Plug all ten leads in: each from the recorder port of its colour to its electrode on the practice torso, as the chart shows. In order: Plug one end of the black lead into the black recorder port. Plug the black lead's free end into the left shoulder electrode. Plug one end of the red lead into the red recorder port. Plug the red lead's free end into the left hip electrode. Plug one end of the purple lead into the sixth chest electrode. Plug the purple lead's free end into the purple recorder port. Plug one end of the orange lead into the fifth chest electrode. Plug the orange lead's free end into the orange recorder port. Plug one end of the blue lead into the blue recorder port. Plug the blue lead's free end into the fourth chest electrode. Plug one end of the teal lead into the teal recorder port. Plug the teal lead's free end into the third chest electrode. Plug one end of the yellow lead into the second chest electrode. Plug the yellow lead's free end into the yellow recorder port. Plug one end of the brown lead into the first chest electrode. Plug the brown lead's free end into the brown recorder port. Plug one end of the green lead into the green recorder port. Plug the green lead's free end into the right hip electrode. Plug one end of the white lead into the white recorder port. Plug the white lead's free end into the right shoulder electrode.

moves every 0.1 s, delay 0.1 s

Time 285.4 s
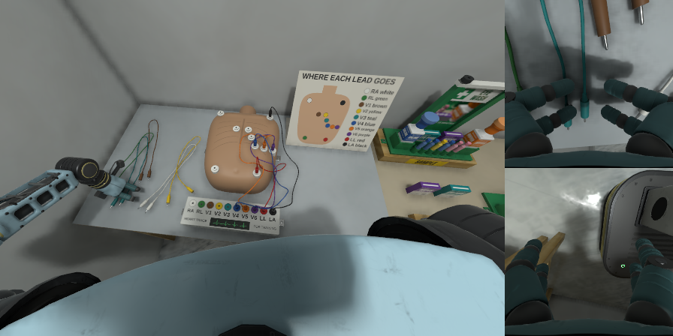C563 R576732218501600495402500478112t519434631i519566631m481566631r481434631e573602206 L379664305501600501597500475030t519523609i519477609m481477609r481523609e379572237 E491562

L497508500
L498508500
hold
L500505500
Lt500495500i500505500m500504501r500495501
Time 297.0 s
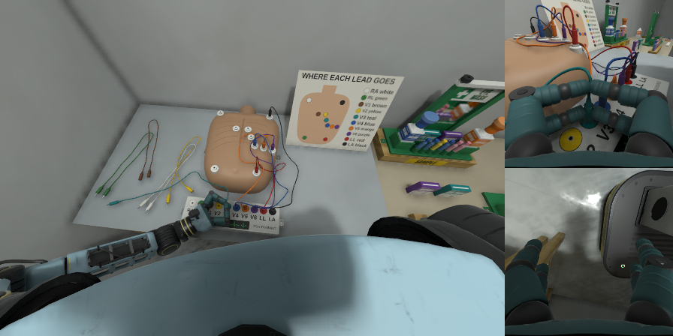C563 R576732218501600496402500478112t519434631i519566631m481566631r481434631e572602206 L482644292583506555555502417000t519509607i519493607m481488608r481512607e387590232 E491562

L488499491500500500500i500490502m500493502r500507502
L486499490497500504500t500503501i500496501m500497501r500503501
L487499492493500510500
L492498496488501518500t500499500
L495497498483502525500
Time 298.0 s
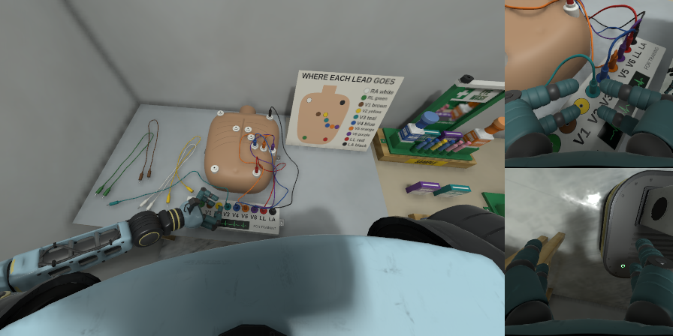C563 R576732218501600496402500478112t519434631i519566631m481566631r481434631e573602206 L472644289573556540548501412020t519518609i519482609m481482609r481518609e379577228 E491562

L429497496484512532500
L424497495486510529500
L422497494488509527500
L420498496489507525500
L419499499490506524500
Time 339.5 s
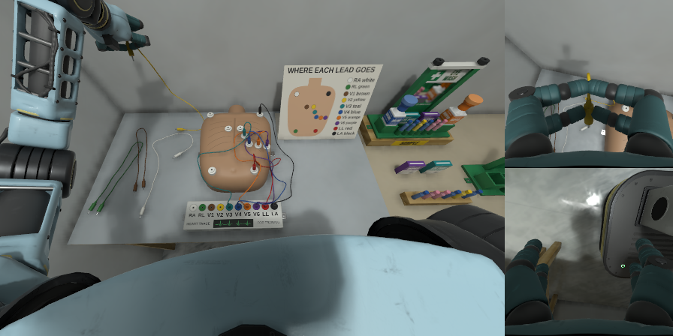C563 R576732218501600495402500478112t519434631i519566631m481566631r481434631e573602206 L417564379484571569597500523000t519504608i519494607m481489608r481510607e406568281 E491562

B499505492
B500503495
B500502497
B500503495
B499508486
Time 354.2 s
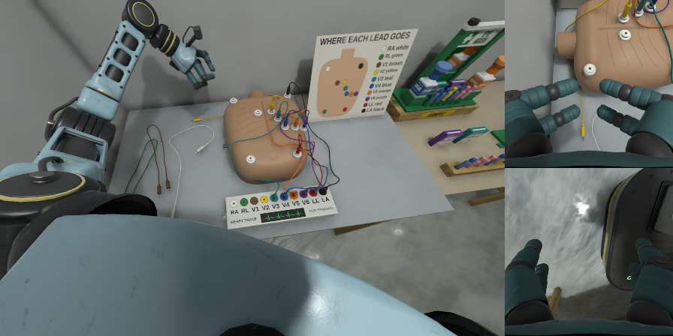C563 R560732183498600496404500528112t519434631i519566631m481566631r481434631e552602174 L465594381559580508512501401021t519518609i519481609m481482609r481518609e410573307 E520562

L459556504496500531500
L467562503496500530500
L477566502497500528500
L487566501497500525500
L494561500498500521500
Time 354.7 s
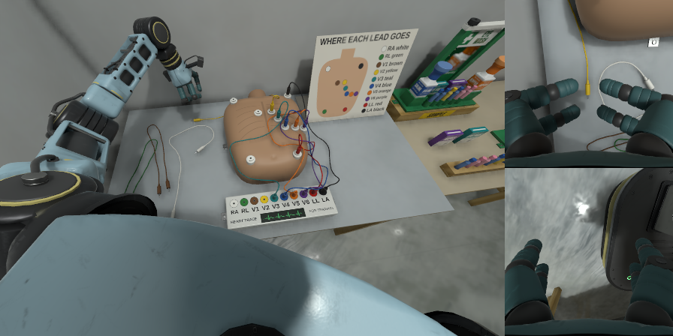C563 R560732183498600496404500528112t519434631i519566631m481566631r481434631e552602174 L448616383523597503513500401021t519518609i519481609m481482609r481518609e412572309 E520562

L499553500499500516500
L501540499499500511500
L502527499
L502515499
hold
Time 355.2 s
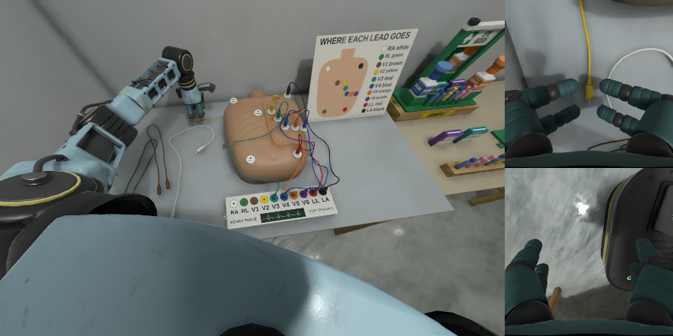C563 R560732183498600496404500528112t519434631i519566631m481566631r481434631e551602174 L446635383503600500513499401021t519518609i519481609m481482609r481518609e419577311 E520562

hold
hold
L500500499
hold
L500500499
L501504498
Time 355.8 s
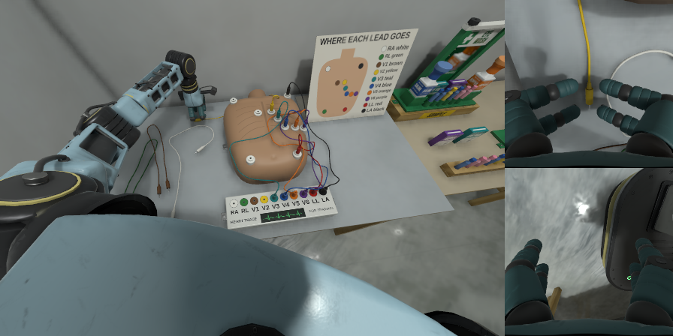C563 R560732183498600496404500528112t519434631i519566631m481566631r481434631e551602174 L446637383502600500513500401021t519518609i519481609m481482609r481518609e420577311 E520562

L501509498501500501500
L502515498
L502520499
L502520499
L501518499
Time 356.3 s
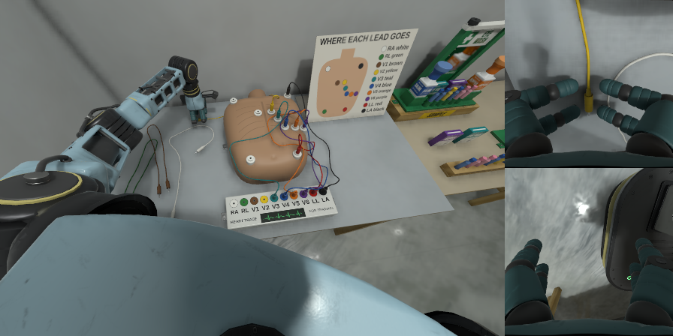C563 R560732183498600496404500528112t519434631i519566631m481566631r481434631e551602174 L447642383501600501513500401021t519518609i519481609m481482609r481518609e421579311 E520562

L500515499
L500512499
L501508499
L501505499
Li500501500r500501501
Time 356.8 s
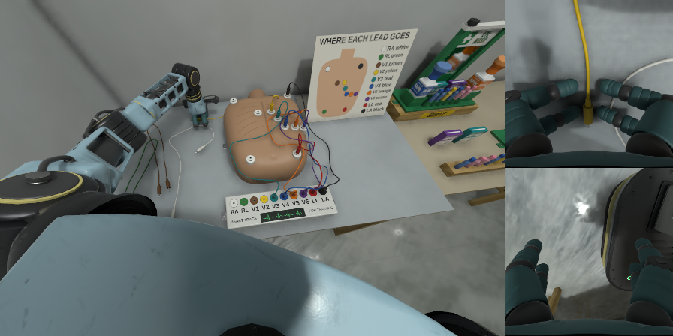C563 R560732183498600496404500528112t519434631i519566631m481566631r481434631e551602175 L447646383501600501513501401020t519518609i519482609m481482608r481517608e422580311 E520562

Lt500496501i500505500m500504501r500496501
hold
Lt500496501m500504501
R500500500 Lt500496501i500504501m500504501r500496501
Lt500496501i500504501m500504501r500496501
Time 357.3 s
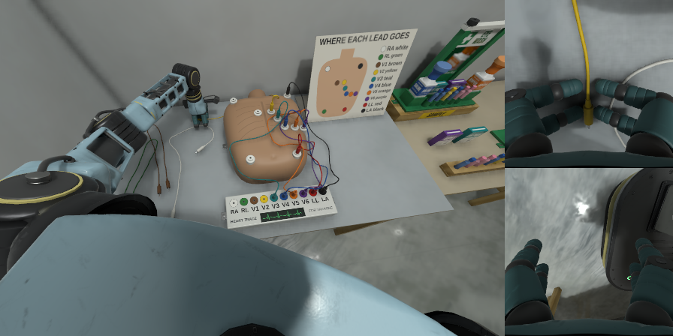C563 R560732183498600496404500528112t519434631i519566631m481566631r481434631e551602175 L447646383501600501513501401011t519513608i519486608m481486608r481513608e422580311 E520562

Lt500496501i500504501m500499501r500501501
Lt500495501i500505501
Lt500495500i500505500
Lt500495500i500505500
Lt500495500i500505500
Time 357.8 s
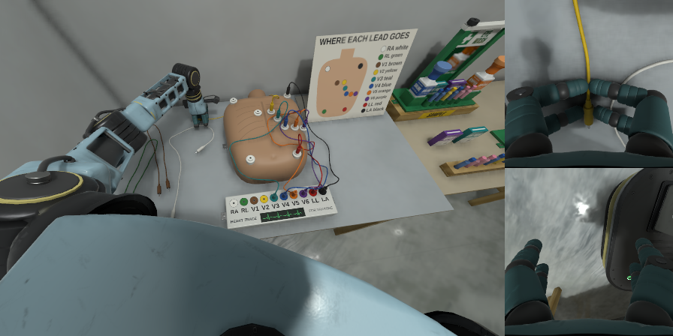C563 R560732183498600496404500528112t519434631i519566631m481566631r481434631e551602175 L447646383501600501513501401000t519507609i519492609m481487608r481513608e422580311 E520562

Lt500497500i500503500
Lt500497497i500506496m500506497r500494497
Lt500493493i500512490m500512492r500488492
Lt500490491i500516486m500516488r500484488
Li500515488r500486490
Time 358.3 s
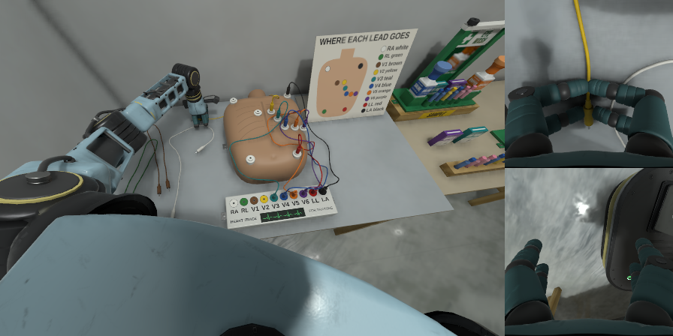C563 R560732183498600496404500528112t519434631i519566631m481566631r481434631e551602175 L447646383501600501513501401000t519505608i519493608m481489607r481511607e422581311 E520562

Lt500491493m500514490
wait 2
L500497499
L500489499
L500474499500500497500e487490500
L500457500501500494500
L501444501501500487500
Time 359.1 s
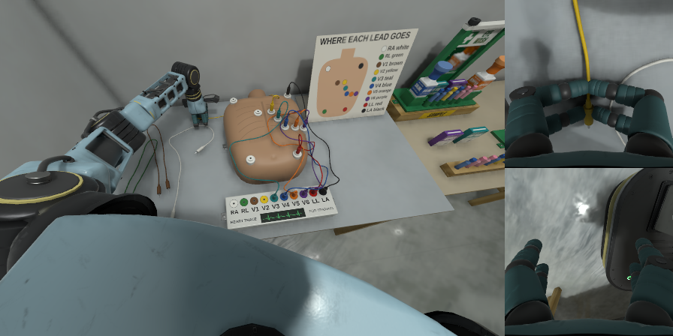C563 R560732183498600496404500528112t519434631i519566631m481566631r481434631e551602174 L447644383501600501513501401000t519504607i519494608m481489607r481510607e421580310 E520562

L504436502502500480500
L507432504503500473500
L509430505503500469500
L512430507504500466500
L514432509504500465500
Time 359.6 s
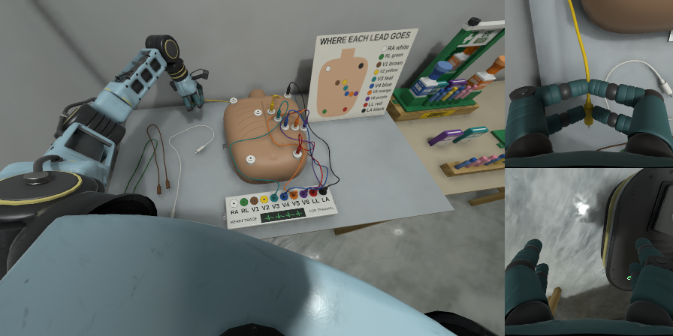C563 R560732183498600496404500528112t519434631i519566631m481566631r481434631e551602174 L449621384526596504513501401000t519504607i519494608m481489607r481510607e413574309 E520562

L517439510505500463500
L519448511505499462500
L520464511505498463500
L520478512505498464500
L518489510505498468500
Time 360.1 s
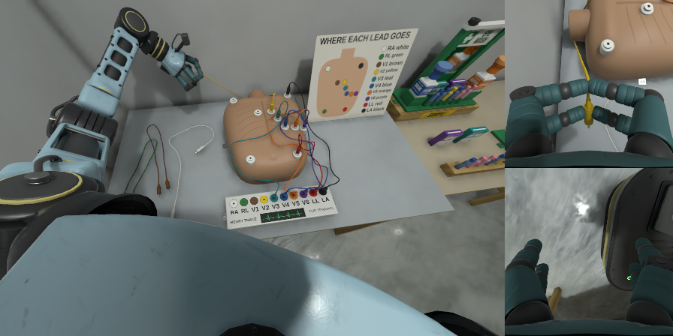C563 R560732183498600496404500528112t519434631i519566631m481566631r481434631e551602174 L457599388567574509514499401000t519505608i519494608m481489607r481510607e412573309 E520562

L516496509505499472500
L511498506504500478500
L507500503503501484500
hold
hold
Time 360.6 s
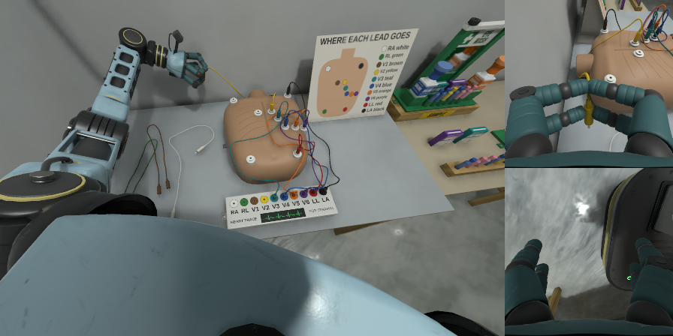C563 R560732183498600496404500528112t519434631i519566631m481566631r481434631e552602174 L463597392588546513514499401000t519505608i519494608m481489607r481510607e416578309 E520562

L501499499500500498500
hold
hold
L501499499
hold
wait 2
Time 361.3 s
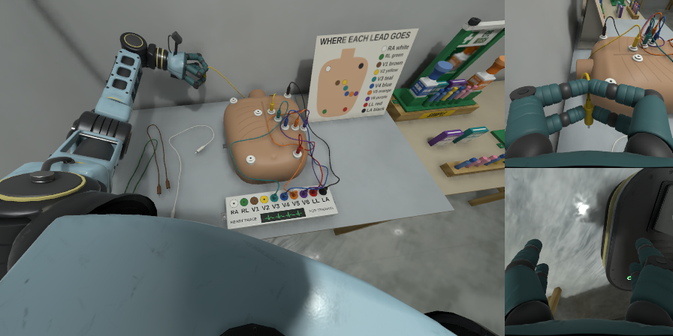C563 R560732183498600496404500528112t519434631i519566631m481566631r481434631e552602174 L463597392590542513514499401000t519505608i519494608m481489607r481510607e417578309 E520562

L501499498
hold
L501499499
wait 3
L505499502501495500500
L509499506501489500500
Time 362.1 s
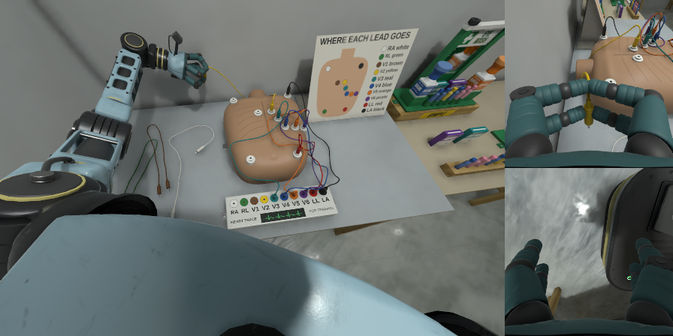C563 R560732183498600496404500528112t519434631i519566631m481566631r481434631e552602174 L464597392590542513514499401000t519505608i519494608m481489607r481510607e417579309 E520562

L514499510501482500500
L517498512501476499500e486518479
L521498514502471498500
L524498514502468497500
L527498515502466496500
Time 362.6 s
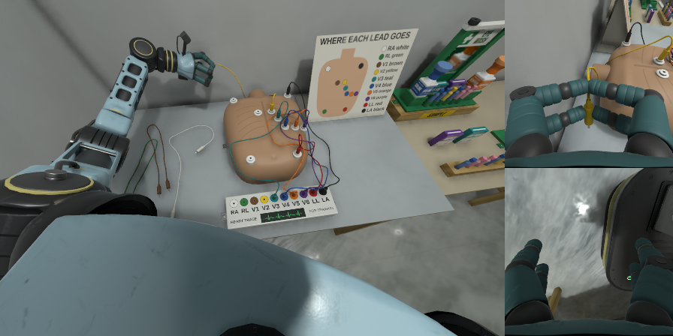C563 R560732183498600496404500528112t519434631i519566631m481566631r481434631e552602174 L469597398583542536540500408000t519505608i519494608m481489607r481510607e414584304 E520562

L529497516503465496500
L532497517504465496500
L535496516504466496500
L537495514505469496500
L538495513505472497500
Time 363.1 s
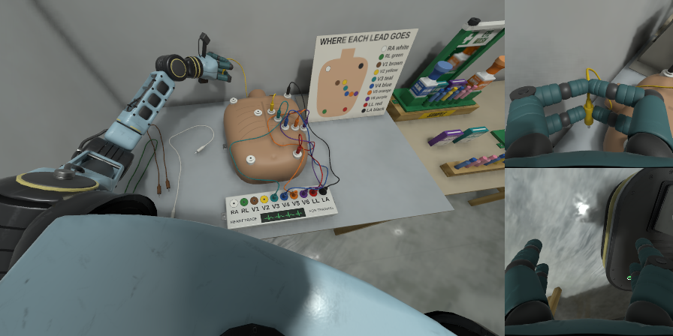C563 R560732183498600496404500528112t519434631i519566631m481566631r481434631e552602174 L480597405560539570576500435000t519505608i519494608m481489607r481511607e414589299 E520562

L537495512504477498500
L538496512503481499500
L538496510
L540497509
L541497508501496500500
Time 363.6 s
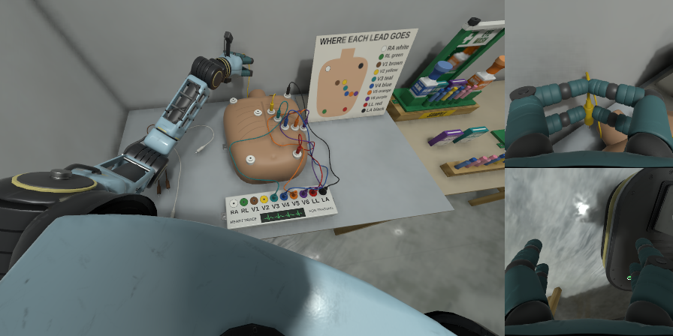C563 R560732183498600496404500528112t519434631i519566631m481566631r481434631e551602174 L493596411541535585590500457000t519505608i519494608m481489607r481511607e431597301 E520562

L542496508
L543495507
L543493506
L540492505500500500500
L536490503e527487510
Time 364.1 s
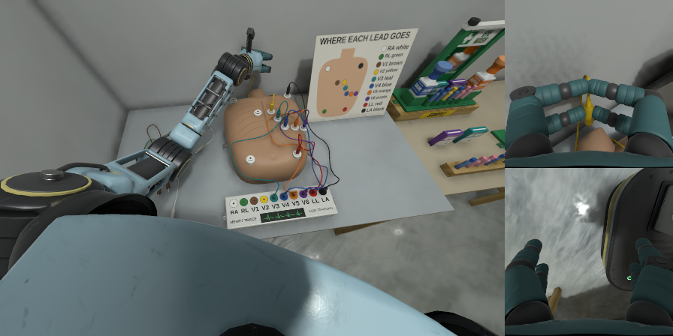C563 R560732183498600496404500528112t519434631i519566631m481566631r481434631e551602174 L509594414538534586591500459000t519505608i519494608m481489607r481511607e447596304 E520562

L530487502
L526485501
L520482500
L517479499
L514474497
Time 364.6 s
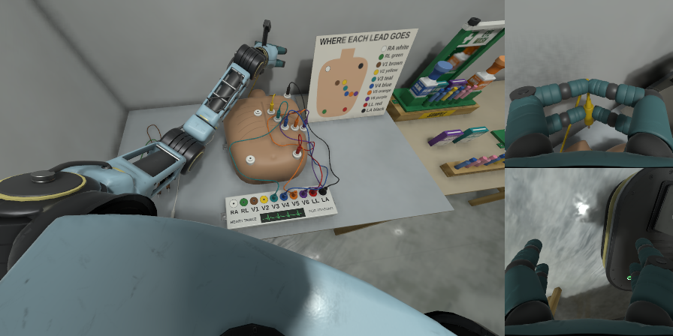C563 R560732183498600496404500528112t519434631i519566631m481566631r481434631e551602174 L520590415538535586591500459000t519505608i519494608m481489607r481511607e456591307 E520562

L512470496
L510465495
L509460494
L508457493
L507455492i500515487
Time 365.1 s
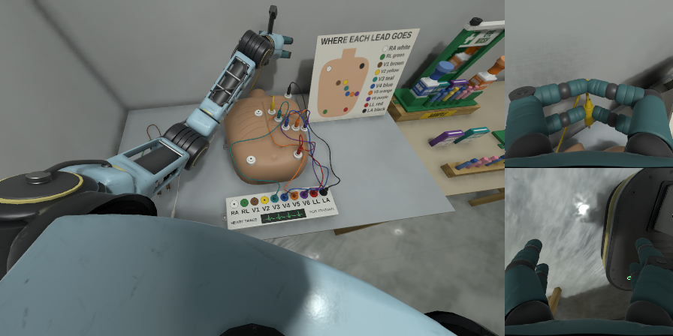C563 R560732182499600495404500528112t519434631i519566631m481566631r481434631e552602173 L523582413538536585591500460000t519504608i519493609m481489607r481511607e460588308 E520562

L507451492i500516486r500486489
L504462491i500515487
L499472496t500491493i500516487m500509494r500491493e500489508
L496478498m500508495r500492494e498491507
L496484499
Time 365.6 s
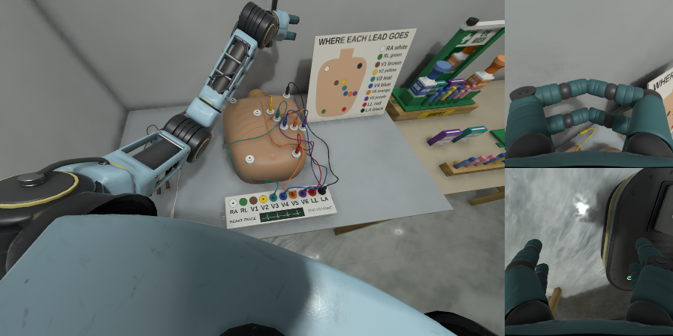C563 R560732183498600496404500528112t519434631i519566631m481566631r481434631e551602175 L524567412539534586591500459000t519503607i519494609m481495604r481505604e461584312 E520562

L498490497
L500494497r500491494
Lt500494495i500512490m500505497r500495497
Lt500497498i500507495m500500501r500499500
Lt500501500i500502498m500495502r500504502
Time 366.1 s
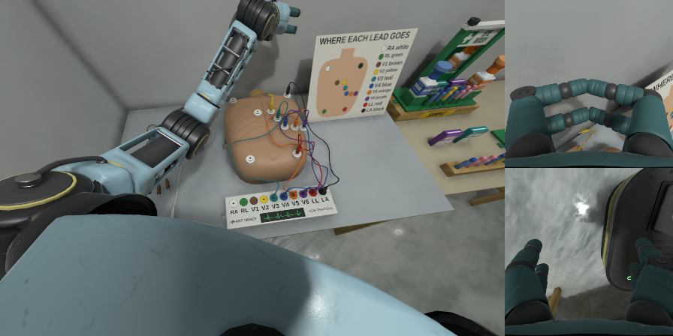C563 R560732183498600496404500528112t519434631i519566631m481566631r481434631e551602174 L524564412539534586591500459000t519504608i519494609m481495605r481505605e460582313 E520562

Lt500501500i500501498m500495502r500505502
Lt500501500i500501499
L498499499i500501498r500502501
Lm500500501
Lr500499500
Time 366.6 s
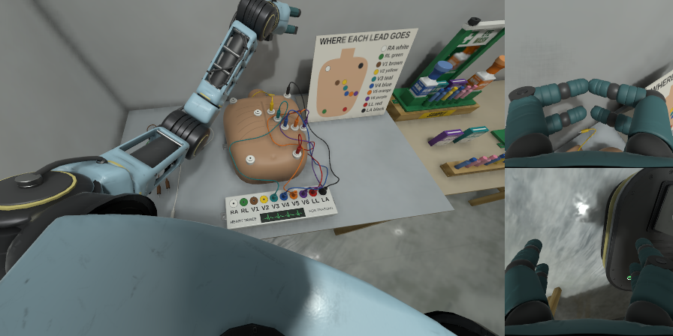C563 R560732183498600496404500528112t519434631i519566631m481566631r481434631e551602174 L524564412539534586591500459000t519506608i519493609m481490607r481510607e460582313 E520562

hold
hold
L499499499498503501500t500501500i500500499r500500501
L498499497496507502500t500506500i500495500m500497500r500504501
L495499488494514503500t500512501i500489501m500493501r500508502
L491499477494522503500t500513501i500488501m500492501r500508501
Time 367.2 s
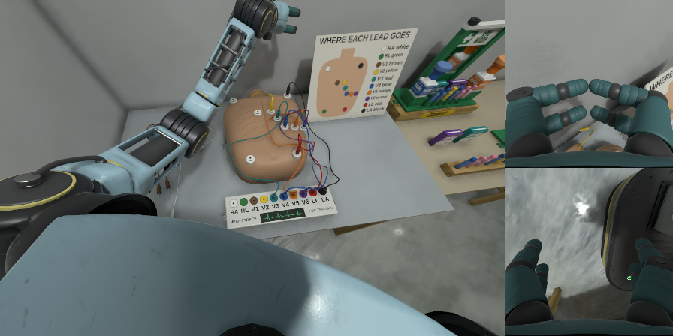C563 R560732183498600496404500528112t519434631i519566631m481566631r481434631e551602174 L524564411541537583590500455003t519509608i519491608m481489608r481511608e460582314 E520562

L486500463497530501500t500508501
L483502453502536498500t500503500i500496500r500503500
L481509446507538493500
L482518442510538489500
L484528440510535485500i500501500
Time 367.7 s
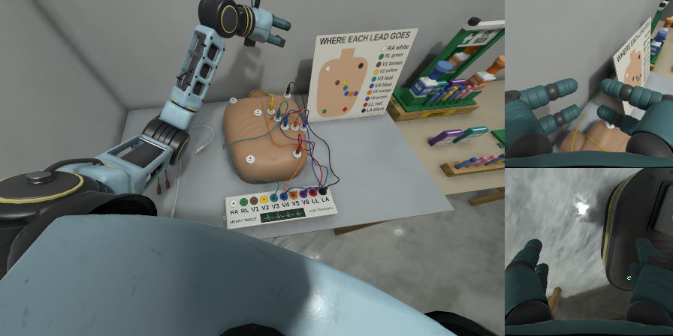C563 R560732183498600496404500528112t519434631i519566631m481566631r481434631e551602174 L519566396571536561565500424023t519519609i519480609m481482609r481518609e447587311 E520562

L487537441510532483500t500499500
L490545444508529484500
L492551448506527486500i500501500
L493555455503526490500
L494557462501524493500
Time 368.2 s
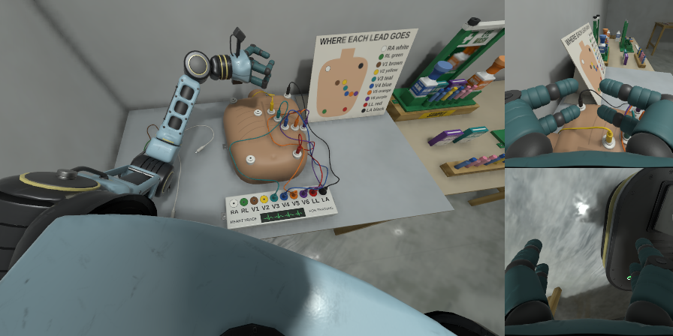C563 R560732183498600496404500528112t519434631i519566631m481566631r481434631e551602174 L516581374594515530530500405021t519518609i519482609m481482609r481518609e435602296 E520562

L496553473500521496500
L497546484500517498500
L499535492500512499500
L500524497
L500514498500504500500
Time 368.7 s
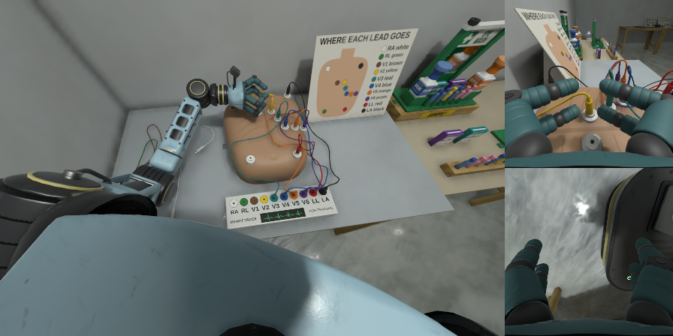C563 R560732183498600496404500528112t519434631i519566631m481566631r481434631e551602174 L514599366599510507507500400020t519518609i519482609m481482609r481518609e435606290 E520562

hold
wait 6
L500500500
hold
hold
hold
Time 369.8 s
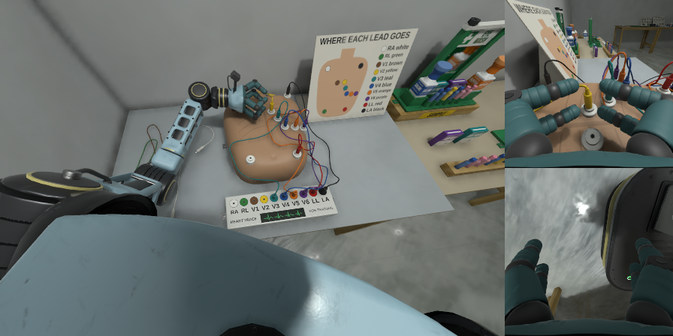C563 R560732183498600496404500528112t519434631i519566631m481566631r481434631e551602174 L514602365599510504504500400020t519518609i519482609m481482609r481518609e436605291 E520562

L505500500
L510502500
L515503501
L517504501
L516504501
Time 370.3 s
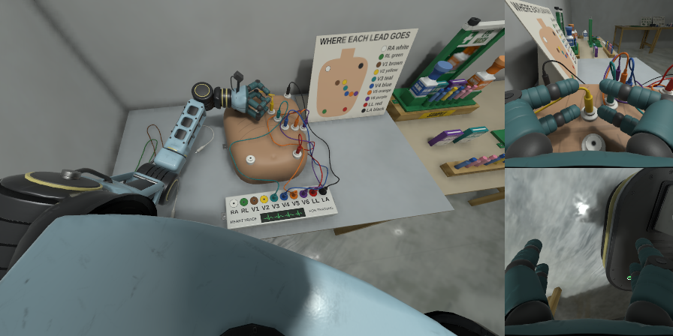C563 R560732183498600496404500528112t519434631i519566631m481566631r481434631e551602174 L517602366599510504504500400020t519518609i519482609m481482609r481518609e437605292 E520562

L514504500
L511503500
L508502500
L505501500
hold
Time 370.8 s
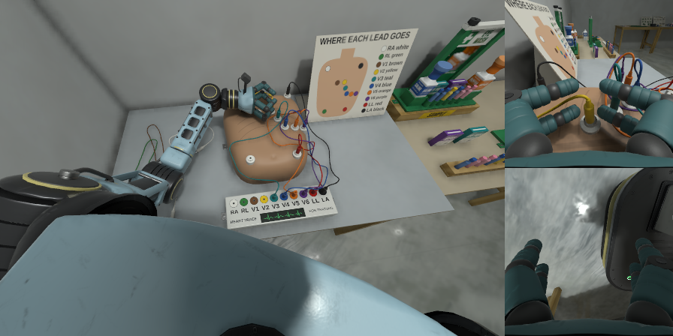C563 R560732183498600496404500528112t519434631i519566631m481566631r481434631e551602174 L522604366599510504504500400020t519518609i519482609m481482609r481518609e441605293 E520562

hold
Lt500495500i500505500m500505500r500495500
hold
Lt500495500i500505500m500505500r500495500
Lt500495500i500505500m500505500r500495500
